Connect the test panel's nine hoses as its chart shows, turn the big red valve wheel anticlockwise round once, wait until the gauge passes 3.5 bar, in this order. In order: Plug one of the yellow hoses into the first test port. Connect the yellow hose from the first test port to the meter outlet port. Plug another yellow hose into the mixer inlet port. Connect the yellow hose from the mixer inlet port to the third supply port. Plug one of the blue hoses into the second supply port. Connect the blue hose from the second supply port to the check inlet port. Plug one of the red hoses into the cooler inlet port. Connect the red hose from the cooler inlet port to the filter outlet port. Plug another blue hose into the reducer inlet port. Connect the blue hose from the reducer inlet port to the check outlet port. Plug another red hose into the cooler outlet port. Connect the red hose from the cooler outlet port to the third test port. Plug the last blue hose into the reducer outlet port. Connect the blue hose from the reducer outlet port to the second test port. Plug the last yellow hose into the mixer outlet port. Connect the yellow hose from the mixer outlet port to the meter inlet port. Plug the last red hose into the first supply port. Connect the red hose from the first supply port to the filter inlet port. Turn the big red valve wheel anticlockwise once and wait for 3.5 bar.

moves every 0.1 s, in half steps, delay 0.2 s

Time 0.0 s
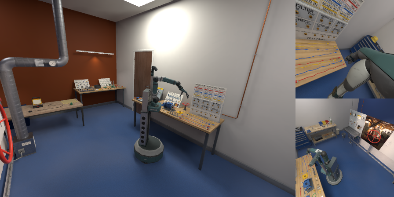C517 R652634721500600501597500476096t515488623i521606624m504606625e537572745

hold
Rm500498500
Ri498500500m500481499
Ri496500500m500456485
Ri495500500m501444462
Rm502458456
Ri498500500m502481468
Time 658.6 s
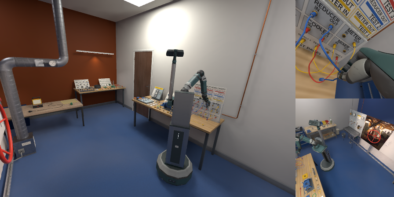C517 R748668708506600499593495536000t516539625i517550625m507545563e685536683

R506478503
R507474504499498499500
R508470500
R510472496497498500500
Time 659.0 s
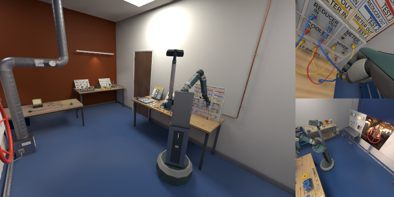C517 R748665708507600498593495537000t516539625i517550625m507545563e683535682

R508478491496498499500
R508488489497498497500
R508500486497498497500
R508510486497500497500
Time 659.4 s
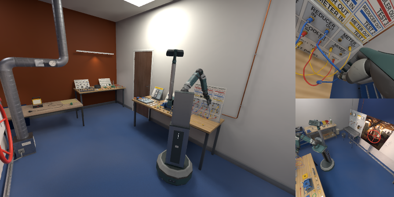C517 R750659707508600496592494539000t516539625i517550625m507545563e680532680

R505522486497500497500
R504530484497500497500
R503536486497500497500
R503540491497498497500
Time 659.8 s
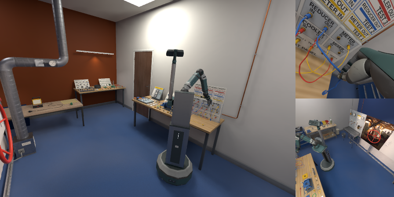C517 R752661704510599494591493540000t516539625i517550625m507545563e682533680

R501536496
R500532497
R499526499
R500520500500500497500
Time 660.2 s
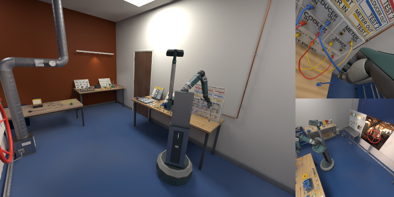C517 R753669702511599493591493541000t516539625i517550625m507545563e688538681

R500512500
R500508500
hold
hold
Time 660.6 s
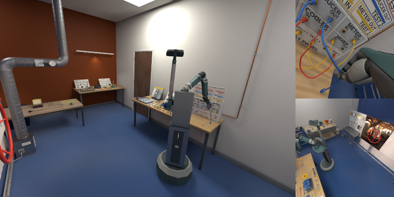C517 R753674702512599493591492541000t516539625i517550625m507545563e691541682

hold
hold
hold
hold
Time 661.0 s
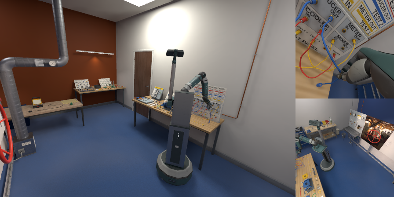C517 R753674702512599493591492541000t516539625i517550625m507545563e692542682

hold
hold
hold
hold
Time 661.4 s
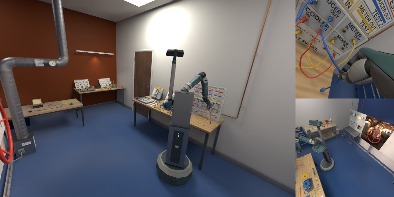C517 R753674702512599493591492541000t516539625i517550625m507545563e691542682

hold
hold
hold
hold
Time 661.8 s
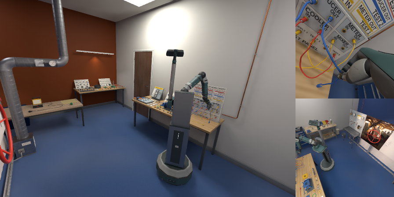C517 R753674702512599493591492541000t516539625i517550625m507545563e691542682

hold
hold
hold
hold
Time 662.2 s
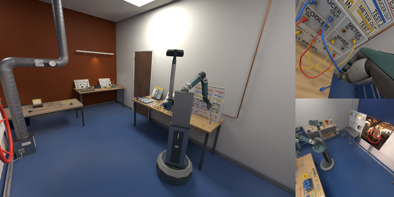C517 R753674702512599493591492541000t516539625i517550625m507545563e691542682

hold
hold
hold
hold
